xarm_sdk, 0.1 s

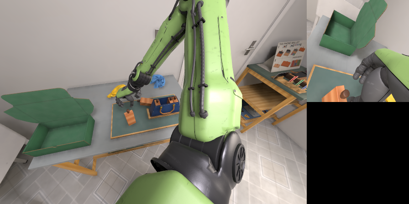R 463 -239 208, 0 -1 -100, 84 54 0, 36, tips 15 21 124, 24 72 125, 6 72 125, -10 40 66. Base. Head -49 49. Camera 102 -59 658, 44 -50 -75, -75 -66 0
arm.set_servo_cartesian([462.5, -238.6, 207.7, -179.8, 0.4, 123.0])
arm.set_gripper_position(318)
arm.move_thumb(15.0, 21.3, 124.3)
arm.move_index(23.9, 72.3, 125.2)
arm.move_middle(6.0, 72.0, 125.2)
arm.move_ring(-9.9, 40.4, 65.8)
base.move(0.0, 0.0, 0.0)
head.move(-48.7, 48.7)

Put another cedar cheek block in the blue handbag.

arm.set_servo_cartesian([463.1, -237.0, 182.1, -180.1, 0.3, 123.1])
arm.set_gripper_position(315)
arm.move_thumb(15.2, 21.9, 124.2)
arm.move_index(23.9, 72.4, 125.1)
arm.move_middle(6.0, 72.1, 125.2)
arm.move_ring(-10.0, 40.6, 65.8)
